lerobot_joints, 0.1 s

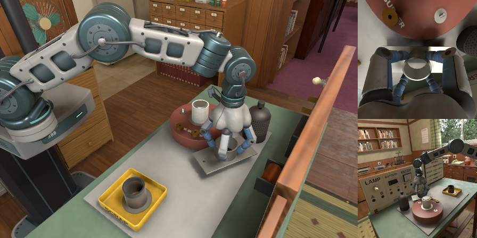R joints 23 -54 57 58 0 65 23, 655 200 83, 0 0 -100, 99 13 0, 62, tips 0 -41 157, 40 0 157, 0 40 157, -41 0 157. Torso joints 590. Camera 767 -296 584, -37 69 -63, 89 46 -3
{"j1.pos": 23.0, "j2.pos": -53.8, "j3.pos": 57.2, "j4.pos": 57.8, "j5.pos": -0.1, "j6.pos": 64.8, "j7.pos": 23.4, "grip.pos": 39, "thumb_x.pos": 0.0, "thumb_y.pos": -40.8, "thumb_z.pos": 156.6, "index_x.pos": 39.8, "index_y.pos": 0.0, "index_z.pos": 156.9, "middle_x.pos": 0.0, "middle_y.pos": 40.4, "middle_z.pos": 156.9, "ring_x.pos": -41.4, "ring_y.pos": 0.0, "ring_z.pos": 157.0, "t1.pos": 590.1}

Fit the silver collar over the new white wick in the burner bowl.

{"j1.pos": 23.2, "j2.pos": -54.6, "j3.pos": 53.1, "j4.pos": 55.8, "j5.pos": 0.0, "j6.pos": 71.0, "j7.pos": 20.9, "grip.pos": 30, "thumb_x.pos": 0.0, "thumb_y.pos": -28.5, "thumb_z.pos": 152.9, "index_x.pos": 18.1, "index_y.pos": 0.0, "index_z.pos": 149.0, "middle_x.pos": 0.0, "middle_y.pos": 19.3, "middle_z.pos": 150.2, "ring_x.pos": -19.2, "ring_y.pos": 0.0, "ring_z.pos": 149.6, "t1.pos": 590.2}
